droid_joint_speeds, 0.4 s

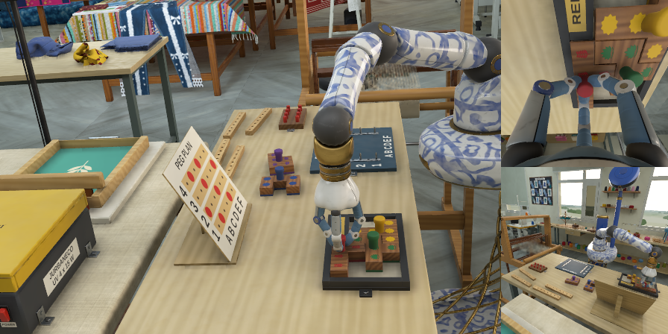R joints -13 69 56 62 -54 73 -68, 531 374 55, 0 0 -100, -67 75 0, 12, tips 0 -13 145, 13 7 144, -12 6 144. Torso joints 537. Base. Camera 771 1461 727, -7 -91 -40, -99 12 -10

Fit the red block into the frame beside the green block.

[-0.01, 0.02, -0.01, -0.03, 0.00, 0.01, -0.02, 1.00, 0.000, -0.027, 0.016, 0.035, 0.020, 0.032, -0.033, 0.020, 0.029, 0.000, 0.000, 0.000, 0.000]
